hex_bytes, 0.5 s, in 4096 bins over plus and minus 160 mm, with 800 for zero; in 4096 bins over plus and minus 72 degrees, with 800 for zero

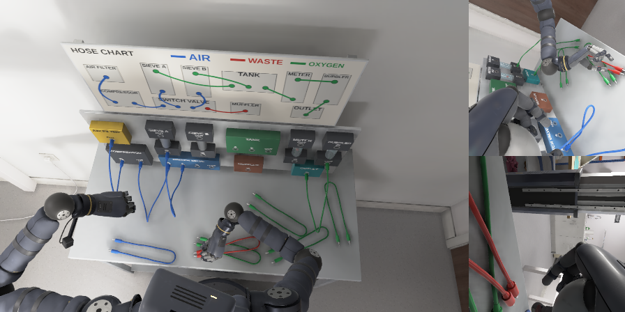R -128 1379 223, -73 67 -10, 13 -1 -99, 14, tips 15 26 125, 15 67 126, 6 43 75, -10 40 66, -21 39 59. L -356 1071 318, 5 91 41, -99 0 12, 19, tips 15 -23 124, 15 -71 125, 6 -43 74, -10 -40 66, -21 -39 59. Base. Camera 1442, 0 91 42, 100 1 0

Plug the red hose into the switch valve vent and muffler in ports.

90D87586280B7FA7FFDB1800800800800800800800800800800800800800800800800800800800800800CD1800800800800800800800800800800800800800800800800800800
